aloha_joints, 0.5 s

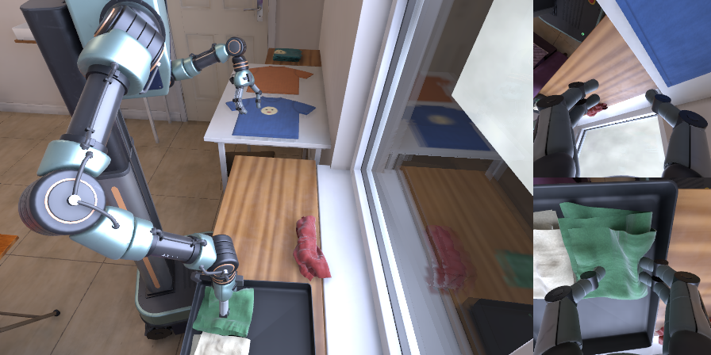R joints -48 56 98 56 -46 -69, 178 -471 49, 1 9 -100, 29 95 9, 46, tips 0 -32 146, 12 31 147, -12 31 147. L joints -8 23 124 44 -99 -131, 388 216 242, 14 -37 -92, 87 49 -7, 65, tips 0 42 145, 12 -40 146, -12 -40 146. Torso joints 826. Base. Camera 176 -884 846, 19 73 -66, 97 -24 1
[-0.136, 0.397, 2.157, 0.768, -1.729, -2.283, 0.51, 0.000, 0.042, 0.145, 0.012, -0.040, 0.146, -0.012, -0.040, 0.146, -0.833, 0.970, 1.709, 0.973, -0.799, -1.196, 0.37, 0.000, -0.032, 0.146, 0.012, 0.031, 0.147, -0.012, 0.031, 0.147, 0.826, 0.000, 0.000, 0.000]

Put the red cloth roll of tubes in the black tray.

[-0.136, 0.397, 2.157, 0.768, -1.729, -2.283, 0.51, 0.000, 0.042, 0.145, 0.012, -0.040, 0.146, -0.012, -0.040, 0.146, -0.870, 1.049, 1.759, 1.000, -0.811, -1.125, 0.37, 0.000, -0.032, 0.146, 0.012, 0.032, 0.147, -0.012, 0.031, 0.147, 0.826, 0.000, 0.000, 0.000]
